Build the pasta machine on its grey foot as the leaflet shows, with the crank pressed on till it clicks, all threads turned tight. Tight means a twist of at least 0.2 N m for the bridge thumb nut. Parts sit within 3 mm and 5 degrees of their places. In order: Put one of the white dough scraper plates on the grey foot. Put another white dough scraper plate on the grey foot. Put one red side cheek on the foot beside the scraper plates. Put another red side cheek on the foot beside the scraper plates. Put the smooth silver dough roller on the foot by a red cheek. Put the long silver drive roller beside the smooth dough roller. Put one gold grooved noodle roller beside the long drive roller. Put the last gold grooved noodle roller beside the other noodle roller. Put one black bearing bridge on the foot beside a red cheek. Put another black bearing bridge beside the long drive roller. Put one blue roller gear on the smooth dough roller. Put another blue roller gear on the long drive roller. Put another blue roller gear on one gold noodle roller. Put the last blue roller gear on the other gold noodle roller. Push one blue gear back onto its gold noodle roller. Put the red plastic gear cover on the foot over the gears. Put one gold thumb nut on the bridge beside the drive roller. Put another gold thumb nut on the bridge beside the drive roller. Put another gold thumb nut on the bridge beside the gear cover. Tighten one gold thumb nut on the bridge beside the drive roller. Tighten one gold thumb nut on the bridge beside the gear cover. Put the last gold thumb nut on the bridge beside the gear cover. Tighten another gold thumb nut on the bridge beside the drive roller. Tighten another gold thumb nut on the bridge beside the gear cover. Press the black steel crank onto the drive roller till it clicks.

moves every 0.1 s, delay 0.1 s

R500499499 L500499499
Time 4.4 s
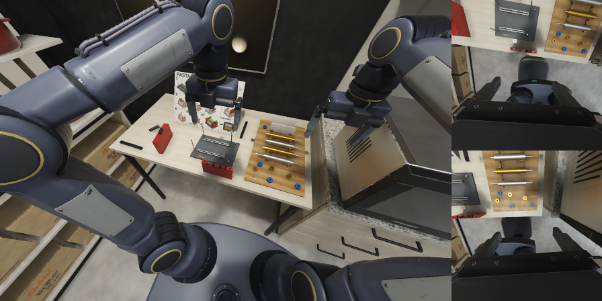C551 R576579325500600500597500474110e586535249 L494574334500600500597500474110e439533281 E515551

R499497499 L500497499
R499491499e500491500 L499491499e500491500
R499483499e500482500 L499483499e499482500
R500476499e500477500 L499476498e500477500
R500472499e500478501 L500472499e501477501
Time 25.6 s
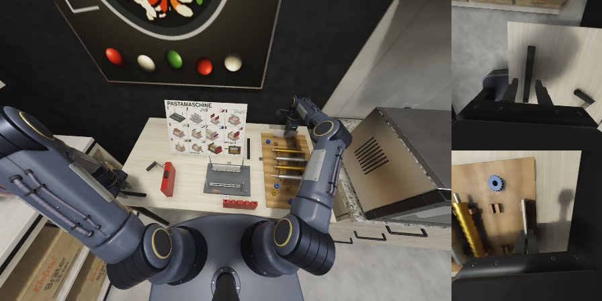C554 R594677407500600500508500600003e589595332 L384678315500600500510500599036e410549291 E497555

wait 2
R500497499
R500488499
R498476499
R492469498500498504500
R484468497500497508500
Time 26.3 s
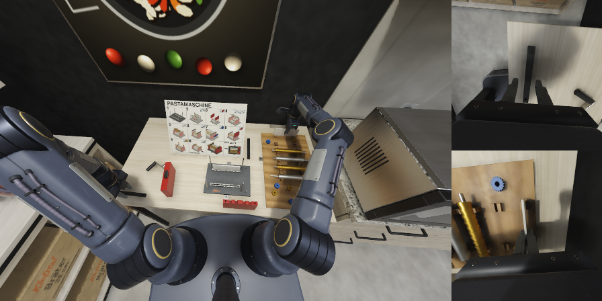C554 R593670407499600500508500600003e589591331 L384678314500600500510500599036e410549291 E497555

R478472497500496512500
R473477497500495515500
R470480496499495517500
R469480496499495517500
R470481496500494517500
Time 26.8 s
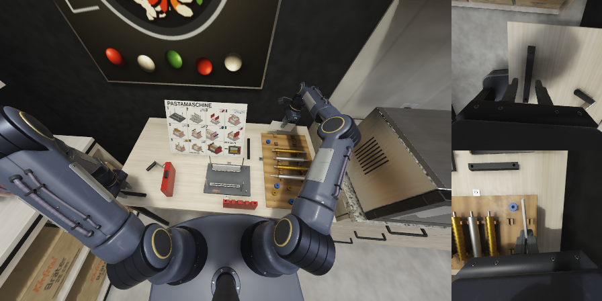C554 R580657406475597498499502600003e590588330 L384678315500600500510500599036e410549291 E497555

R470480496500494517500
R470480496499495516500
R471480496499495516500
R477484497500496513500
R484488497500497510500
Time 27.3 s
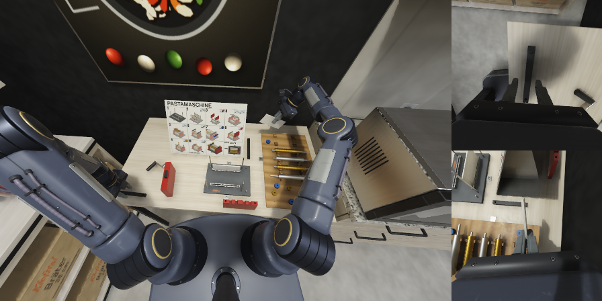C554 R565647405448585493489501599003e590591330 L384678315500600500510500599036e410549291 E497555

R491493498
hold
hold
hold
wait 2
R499499498
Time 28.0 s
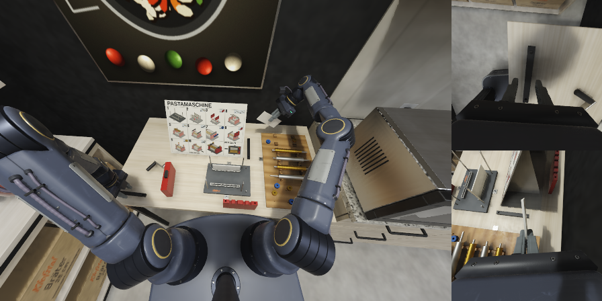C554 R562645405443582492487500599003e590591331 L384678315500600500510500599036e410549291 E497555

hold
hold
R500500498
hold
hold
R498486496e502495496
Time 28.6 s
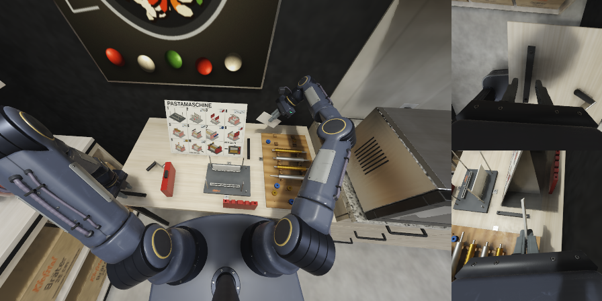C554 R561645404443582492487500599003e590591331 L384678315500600500510500599036e410549291 E497555

R494475491e506485491
R487478482502501497500e513471481
R481490473503503495500
R476496467503503494500
R473498462503503494500
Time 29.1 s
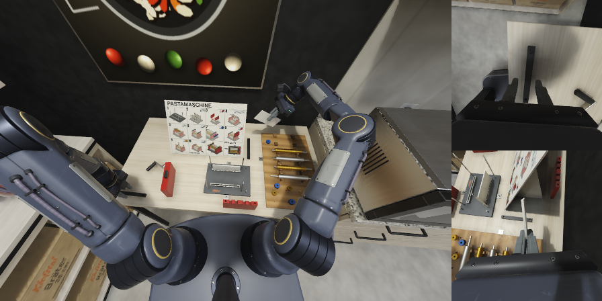C554 R556638398447584495489498599003e596580323 L384678314500600499510501599036e410549291 E497555

R470500458503504493500
R468500455503504492500
R468499455503504492500
R468500456503504492500
R468500456503504493500
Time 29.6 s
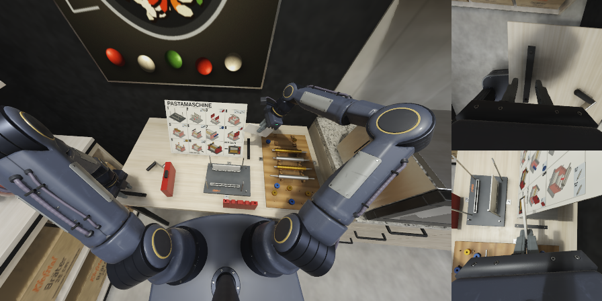C554 R539638374460591505496493600003e594556304 L384678315500600499510500599036e410549291 E497555

R467500455503503492500
R468502455503503492500
R468505456504504492500
R470510457504504492500
R471516458503504492500
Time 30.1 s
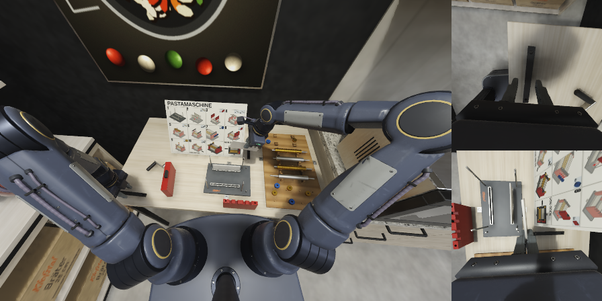C554 R523640354473595513502487599003e585545296 L384678315500600500510500599036e411549291 E497555

R472522460503504492500
R473527462503504492500
R474530464504505493500
R476531465504505493500e450502520
R479531469503504493500
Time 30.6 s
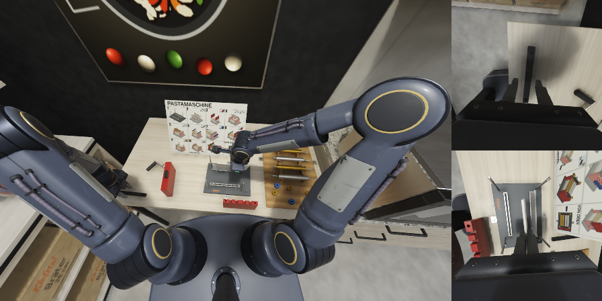C554 R508652334488597521506480598003e566540300 L384678315500600500510500599036e411549291 E497555

R485528478502503495500
R492525487
R497523493
R500520497500500500500
R501510499
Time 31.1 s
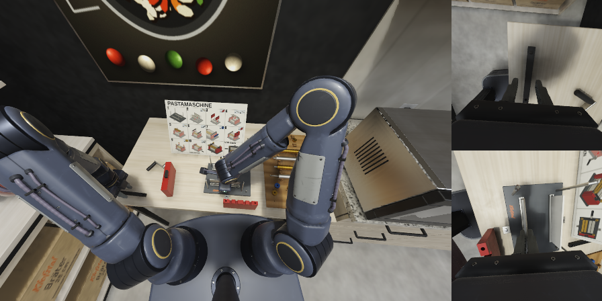C554 R501669324497597524509476597003e543545309 L385678315500600500510500599036e411549291 E497555

R501503499
hold
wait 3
R501499500
hold
hold
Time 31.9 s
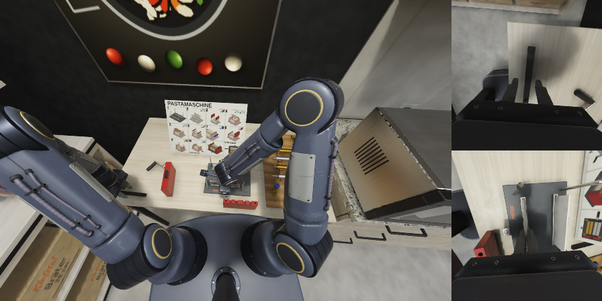C554 R501670324497597524508476597003e542545309 L385678315500600500510500599036e411549291 E497555

hold
R501501500
R501503500
R501504500
R501503499
R501502498
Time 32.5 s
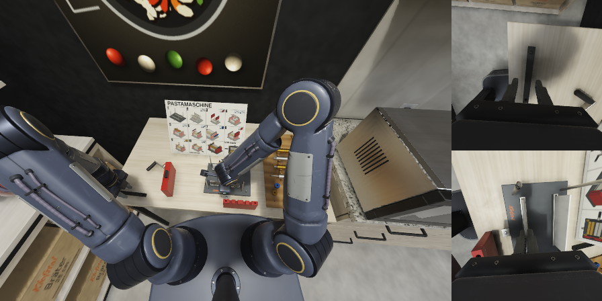C554 R501672324497597524509476597003e541546310 L385678315500600500510500599036e411549291 E497555

R501501497
R502501498497500500500
R502501500493500500500
R502501502490500501500
R502501502489500501500
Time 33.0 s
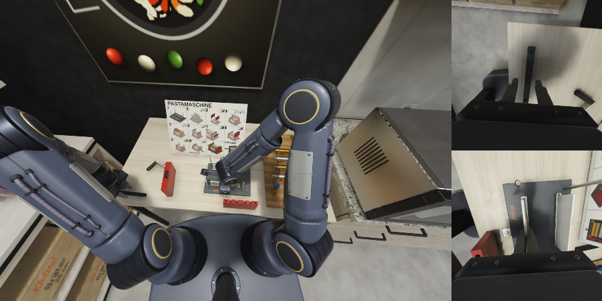C554 R502673324497599516508485598003e545548314 L385678315500600500510500599036e411549291 E497555

R502501502490500501500
R501501502491500501500
R501501502492499500500
R500503501495499498500
R500504500498500497500
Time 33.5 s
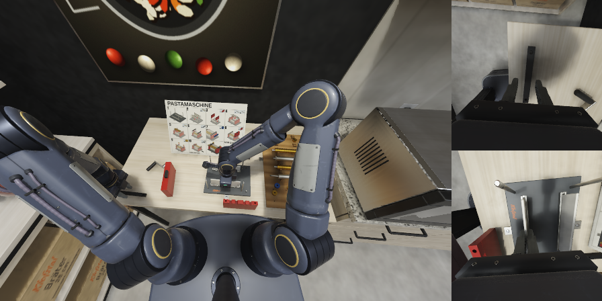C554 R502674325497600500508500600003e553555320 L384678315500600500510500599036e411549291 E497555

R500505499500500497500
R500503499
R500502499
R501501499
hold
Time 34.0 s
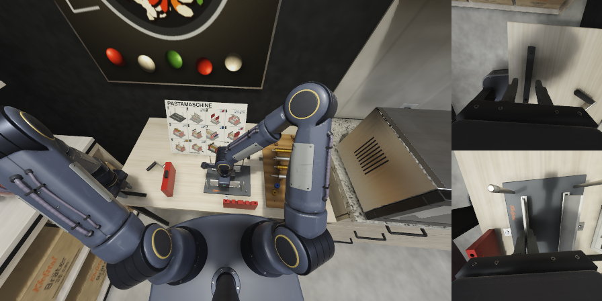C554 R501676325500600500508500600003e550556321 L385678315500600500510500599036e411549291 E497555

hold
R501499499500500500511
R501498499
hold
hold
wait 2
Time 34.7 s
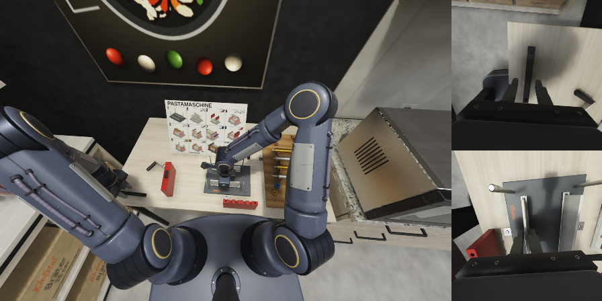C554 R501675325500600500508500600014e550556321 L385678315500600500510500599036e411549291 E497555

hold
R501498499
R501488499
R502476498500500500522
R505465493
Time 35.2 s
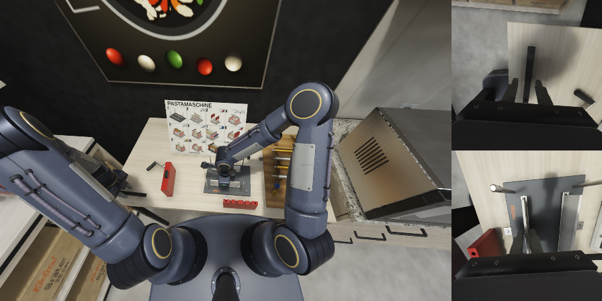C554 R501672325500600500508500600014e553553319 L385678315500600500510500599036e411549291 E497555

R510463485
R518475474
R525490463
R528497458
R527498458
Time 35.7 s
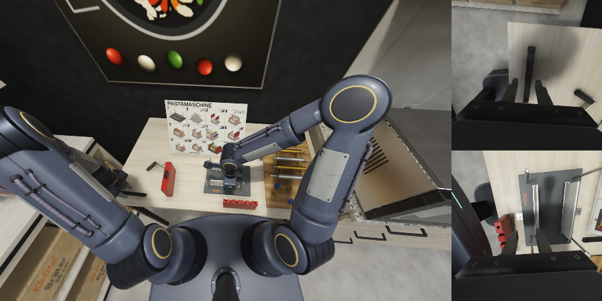C554 R510660313500600500508500600036e563542304 L385678315500600499510500599036e411549291 E497555

R523499466
R517499474
R510499486
R503500495
hold
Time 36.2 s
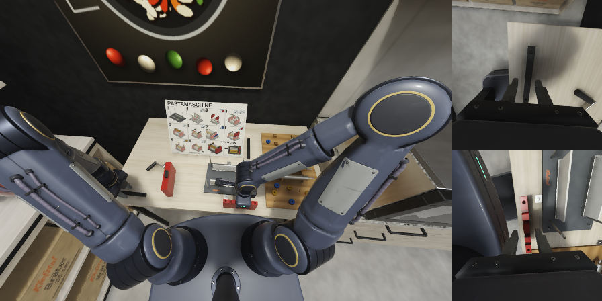C554 R518659300500600500508500600036e566539297 L384678315500600500510500599036e411549291 E497555

hold
R501508499
R500516499
R500518499500499500500
R500516499
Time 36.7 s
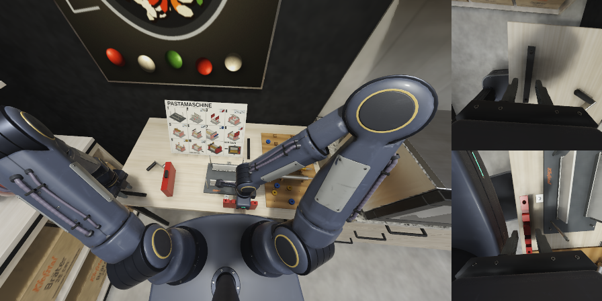C554 R518664300500600499508501600036e562541303 L384678315500600500510500599036e411549291 E497555

R501515498
R501513499
R501508499
R501502499501500500464
hold
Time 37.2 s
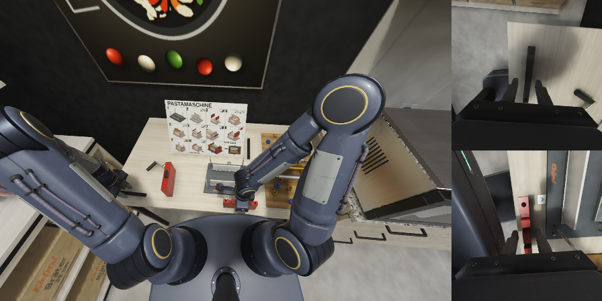C554 R518670300500600500507500600036e556543307 L385678315500600500510500599036e411549291 E497555

hold
hold
hold
hold
hold
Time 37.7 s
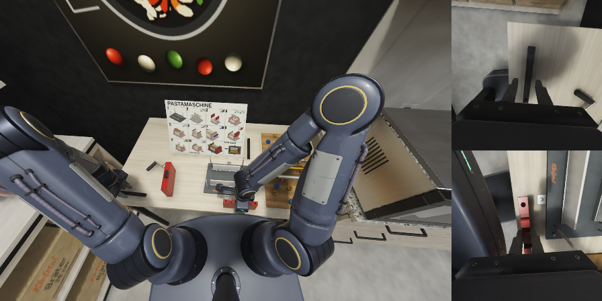C554 R518670300500600500507500600016e556543307 L385678315500600500510500599036e411549291 E497555

hold
R500498500
R500487500
R498474502500501500500
R496471505500507500500
R492473508500514500500
R490477510500517500500
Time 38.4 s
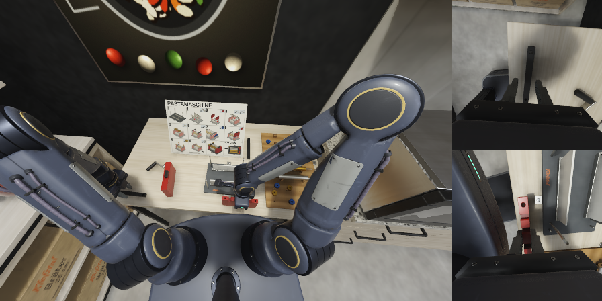C554 R516660302500600500514500599016e564539299 L384678315500600500510500599036e411549291 E497555

R488479512500518500500
R487480513500519501500
R487479513500519501500
R487480512500519500500
R487480513501519500500
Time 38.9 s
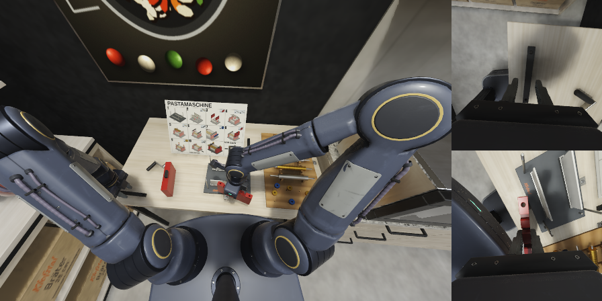C554 R510650308500600500547500589016e565537294 L385678315500600500510500599036e411549291 E497555

R487481513501519500500
R487482513500519500500
R487483514500518500500
R487484515500518500500
R486485515500519500500
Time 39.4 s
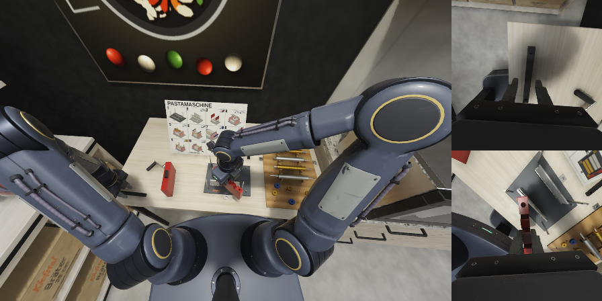C554 R503641315501600500572500570016e563536294 L385678315500600500510500599036e411549291 E497555

R485486515501519500500
R484487515501519501500
R484488516500519501500
R485489516500519500500e489505510
R484490516501518500500
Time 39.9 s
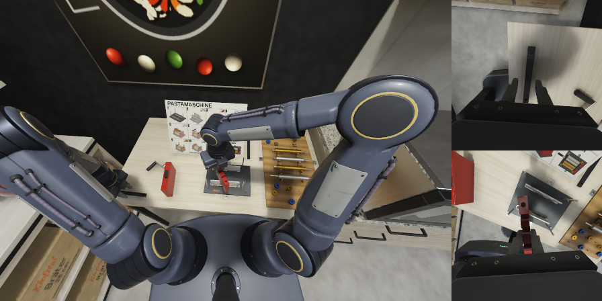C554 R494634325500600499593500537016e556538297 L385678315500600500510500599036e411549291 E497555

R484491517501518500500
R483492517500519500500
R484494516500519501500
R485497516500518501500
R489502512500513500500
